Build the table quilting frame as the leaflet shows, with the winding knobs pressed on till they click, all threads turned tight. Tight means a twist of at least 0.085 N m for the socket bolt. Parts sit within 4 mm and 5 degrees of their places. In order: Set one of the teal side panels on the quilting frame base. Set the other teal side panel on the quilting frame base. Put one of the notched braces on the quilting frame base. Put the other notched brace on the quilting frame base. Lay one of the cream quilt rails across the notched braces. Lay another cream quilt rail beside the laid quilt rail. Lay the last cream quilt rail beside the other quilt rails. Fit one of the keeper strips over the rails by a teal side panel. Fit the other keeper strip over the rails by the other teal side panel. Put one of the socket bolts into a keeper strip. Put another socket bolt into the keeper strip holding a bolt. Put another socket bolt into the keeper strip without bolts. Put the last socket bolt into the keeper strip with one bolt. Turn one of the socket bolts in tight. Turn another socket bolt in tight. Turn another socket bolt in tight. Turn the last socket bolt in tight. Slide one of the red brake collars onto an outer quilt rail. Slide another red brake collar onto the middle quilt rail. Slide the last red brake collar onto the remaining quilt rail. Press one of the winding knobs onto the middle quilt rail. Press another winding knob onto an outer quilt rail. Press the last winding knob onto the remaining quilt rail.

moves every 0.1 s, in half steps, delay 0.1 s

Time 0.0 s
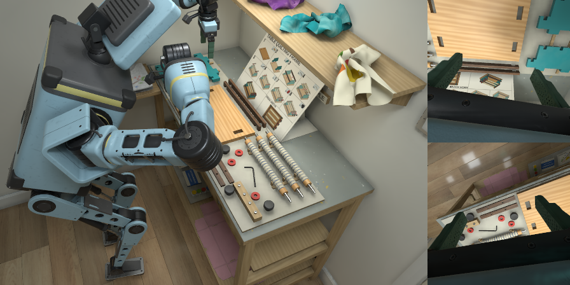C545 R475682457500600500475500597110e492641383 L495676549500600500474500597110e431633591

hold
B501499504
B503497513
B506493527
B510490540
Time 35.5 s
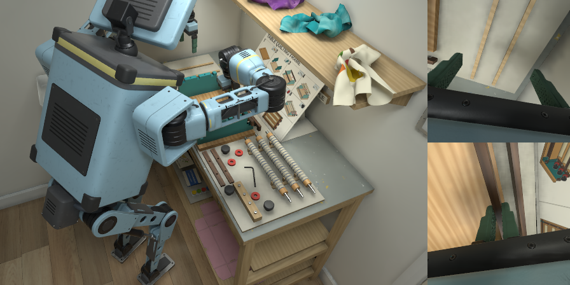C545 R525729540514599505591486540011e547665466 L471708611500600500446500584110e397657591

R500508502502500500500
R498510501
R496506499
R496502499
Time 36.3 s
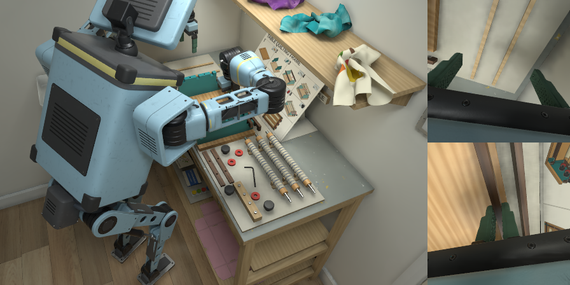C545 R524731540508600503591492540011e547667467 L472708611500600500446500584110e397657591

R500506500495500513500
R500508500496500509500
R500508500
R500508500
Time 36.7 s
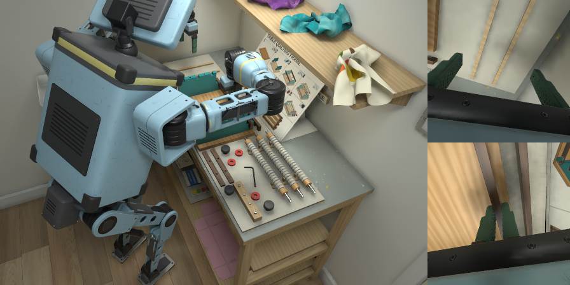C545 R524732540501600499592500540011e547668467 L472708611500600500446500584110e397657591

R502508500
R502508500
hold
hold
R500500500
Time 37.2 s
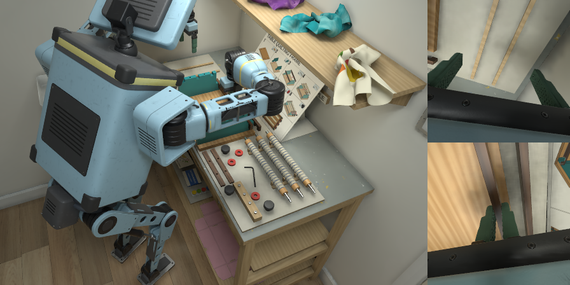C545 R525733540501600500592500540011e547669467 L471708611500600500446500584110e397657591

hold
hold
hold
R502500500500500500513
hold
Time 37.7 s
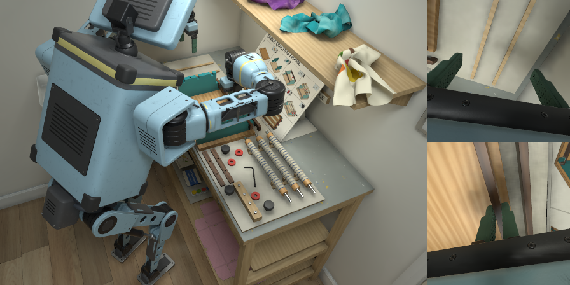C545 R525733540501600500592499540017e547669467 L471708611500600500446500584110e397657591

R500500500
hold
hold
R500484500
R501464502
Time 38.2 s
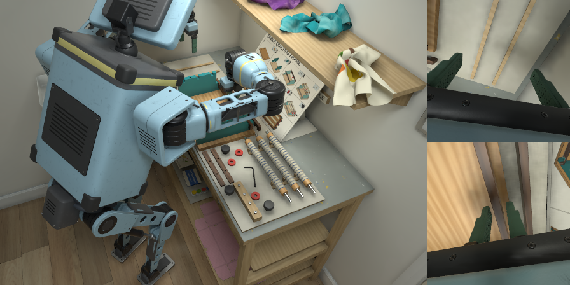C545 R525732540501600500592500540024e547668467 L472708611500600500446500584110e397657591

R516466512
R532484522
R545506529500500502500
R548522532
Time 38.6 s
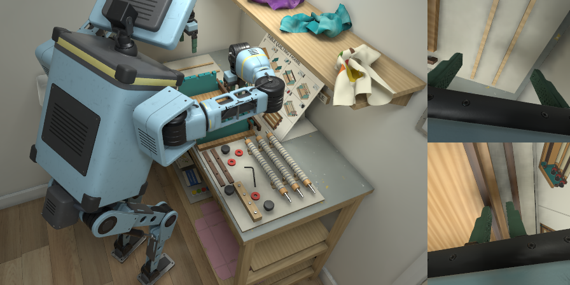C545 R531728544500600500592500540024e546667469 L471708611500600500446500584110e397657591

R532536522
R512540511
R503528503
R500512500
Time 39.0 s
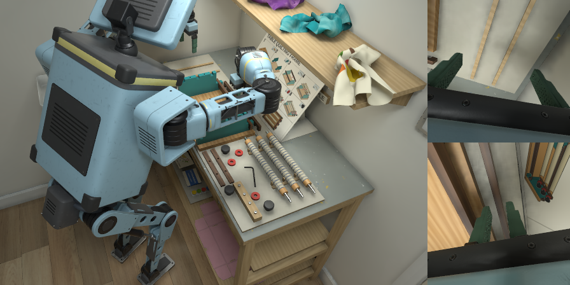C545 R535735547500600499592501540024e544671472 L471708611500600500446500584110e397657591

R500502500500502500500
hold
hold
R500510500
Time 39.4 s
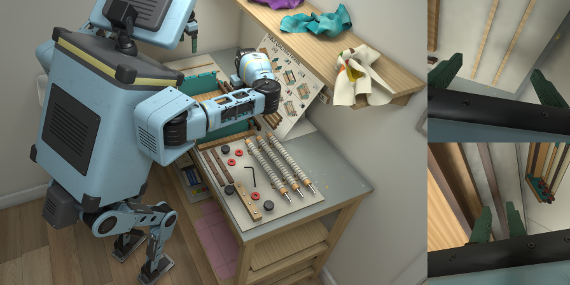C545 R535736547500600499592501539024e544671472 L471708611500600500446500584110e397657591

R500524500
R500528500
R500526500
R500516500
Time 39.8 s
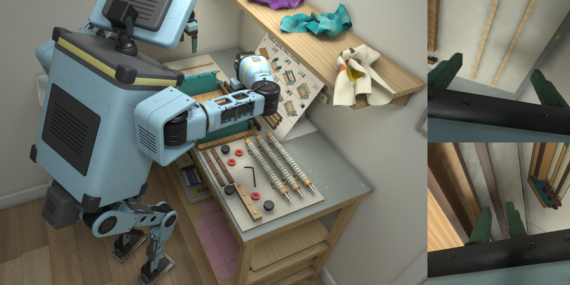C545 R535741547500600499592501539024e544674472 L472708611500600500446500584110e397657591

hold
hold
R500500500500500500476
hold
hold
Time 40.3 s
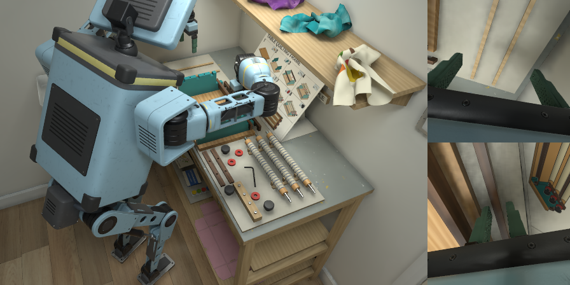C545 R535742547500600499592501539014e544674472 L471708611500600500446500584110e397657591

hold
R500490500
R500466500
R500436500
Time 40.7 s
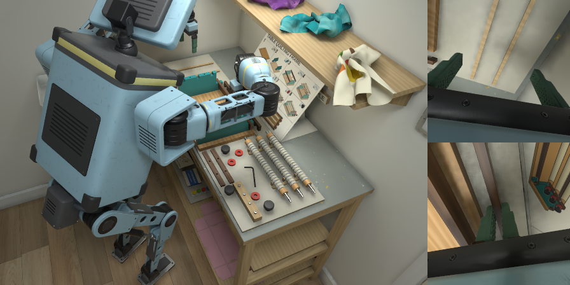C545 R535740547500600499592501539011e544673472 L472708611500600500446500584110e397657591

R496412499
R489400495e503446495
R476398488e501440494
R459414480499500498500e500450490
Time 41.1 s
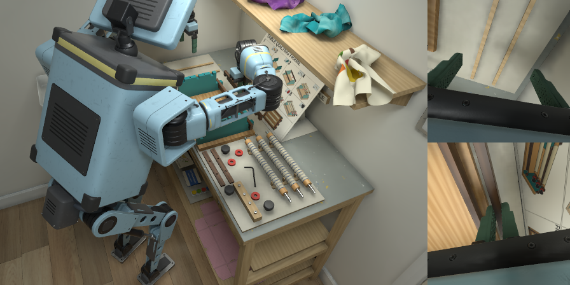C545 R533721546500600500592500539011e545662470 L472708611500600500446500584110e397657591

R437442471499500496500
R426470464501500494500
R430482465501500494500
R436484468
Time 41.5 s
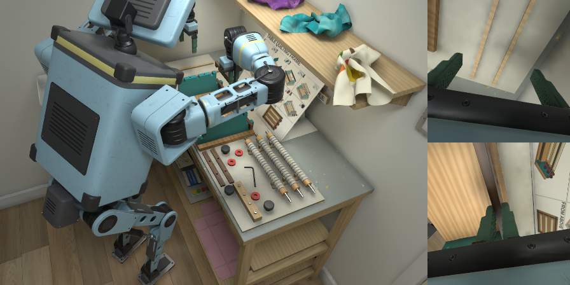C545 R520709540504600501592496539011e546656468 L471708611500600500446500584110e397657591

R437486471499500498500
R432488467499500496500
R417492462501500494500
R406496455501498494500e482478523 Le502500500
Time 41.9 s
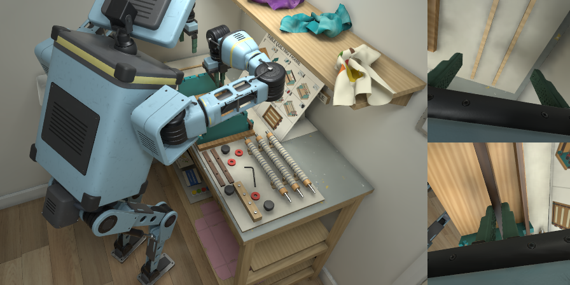C545 R505707533507600501592493539011e544654470 L472708611500600500446500584110e397657591

R404500455499498494500e476474531
R408508456499500494500
R415518459501500496500
R432534467501500496500
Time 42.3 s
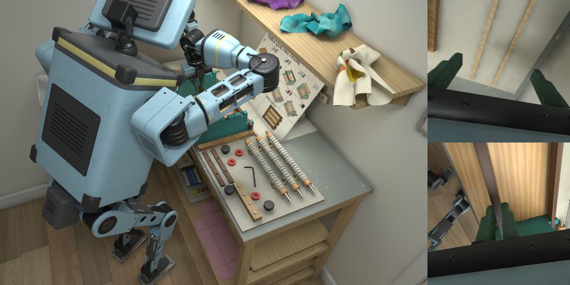C545 R484707523513599502591487540011e538650477 L471708611500600500446500584110e397657591

R459560480
R481572492
R495566497
R500544500
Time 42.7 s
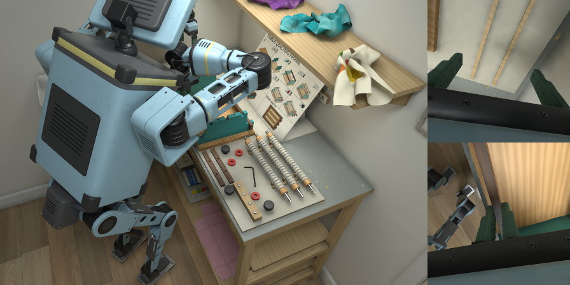C545 R476720519514599502591486540011e536657483 L472708611500600500446500584110e397657591

R500520500
hold
R500500500
hold
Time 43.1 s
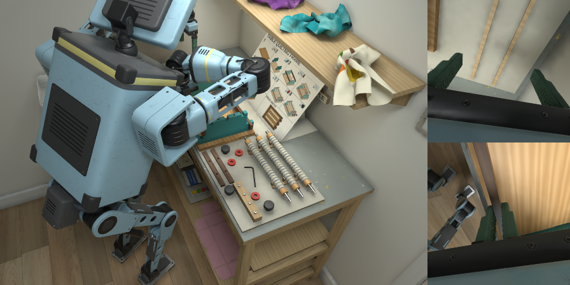C545 R476725519514599502591486540011e536659483 L471708611500600500446500584110e397657591

R500502500500500500506
R502506500
R502508500500500498500
R502504499
R501502496
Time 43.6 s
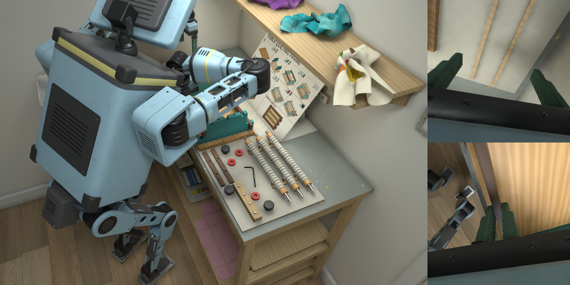C545 R477726519515599502591485539011e536660483 L472708611500600500446500584110e397657591

R503502495
hold
R500504500
R497506503
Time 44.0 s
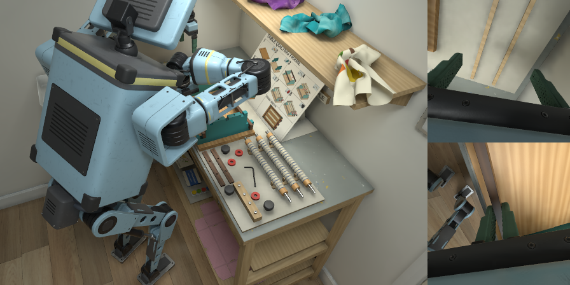C545 R477726519515599502591485539011e536660483 L472708611500600500446500584110e397657591

R497506505502500500500
R499506504
R500504502502500500500
R500504502
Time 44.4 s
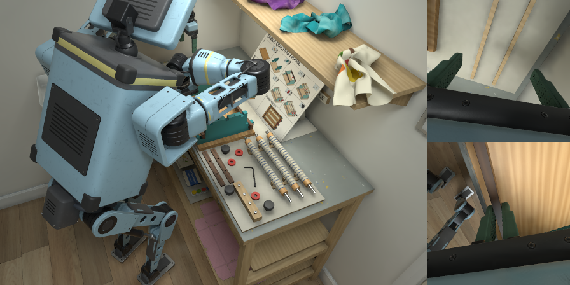C545 R477728519515599503591485539012e536661483 L471708611500600500446500584110e397657591

R500502498501498502500
R501502496
R503502497502500500500
R501502496
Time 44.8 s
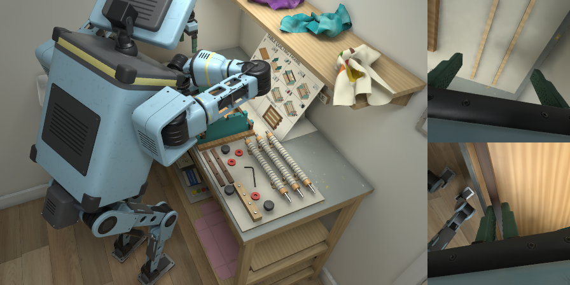C545 R477728519514599504591486540011e537661482 L471708611500600500446500584110e397657591

R500504498502500500500
R500508500
R500508502e497500503
R498508501502500500500e498496501
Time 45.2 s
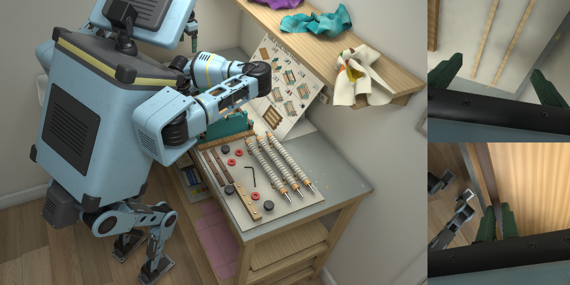C545 R477730519514599505591485540011e537662482 L472708611500600500446500584110e397657591

R496504499e498500501
R496500499500500502500
R496500499497500505500
R498500500496500509500
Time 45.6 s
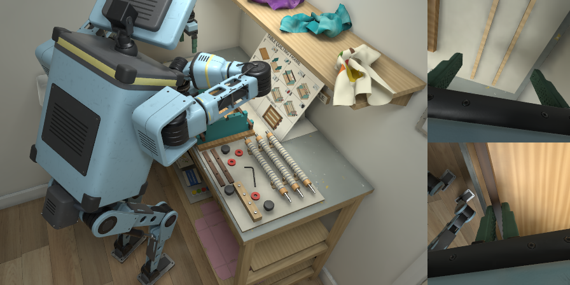C545 R476730519513599505591486540011e537662482 L471708611500600500446500584110e397657591

R498504500495500513500
R500504500494500515500
R502506500495500511500
R502508500496500507500
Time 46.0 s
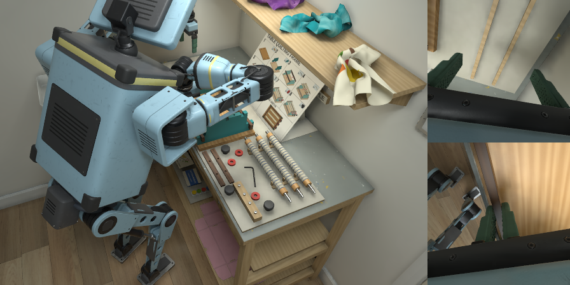C545 R476731519503600501592497540011e540665479 L472708611500600500446500584110e397657591

R500510500
R500508500
R500508500
R502506500
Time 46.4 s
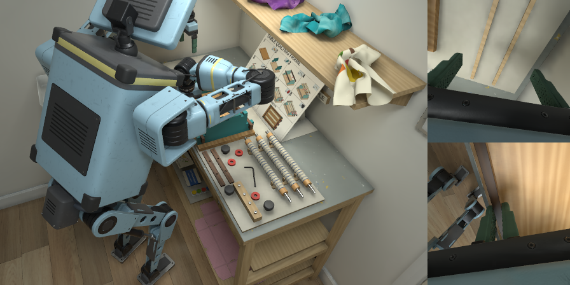C545 R476733519501600500592499540011e540667478 L471708611500600500446500584110e397657591

hold
hold
R500500500
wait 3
R500500500500500500513
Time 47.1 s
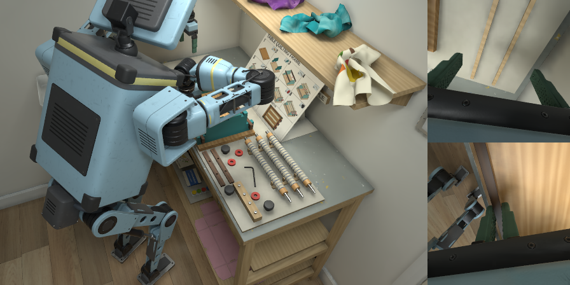C545 R476733519501600500592499540011e540667478 L471708611500600500446500584110e397657591

hold
hold
hold
R500496500
